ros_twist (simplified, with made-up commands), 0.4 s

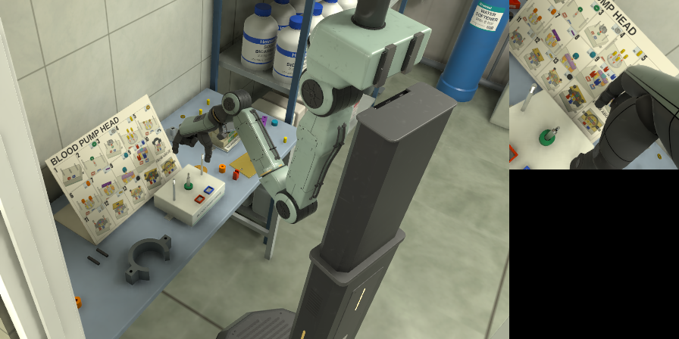R 501 75 178, 2 1 -100, 82 57 3, 59, tips 19 3 149, 19 112 151, 8 52 90, -13 49 79. Base. Camera -484 803 1257, 51 -53 -68, -65 -75 10

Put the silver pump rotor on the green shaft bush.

twist: {linear: {x: 0.165, y: -0.144, z: 0.056}, angular: {x: -0.01, y: 0.00, z: -0.20}}
gripper: {position: 0.038}
thumb: {thumb_x: 0.001, thumb_y: 0.032, thumb_z: 0.000}
index: {index_x: 0.003, index_y: -0.028, index_z: 0.000}
middle: {middle_x: 0.000, middle_y: 0.000, middle_z: 0.000}
ring: {ring_x: 0.000, ring_y: 0.000, ring_z: 0.000}
cmd_vel: {linear: {x: 0.000, y: 0.000}, angular: {z: 0.000}}
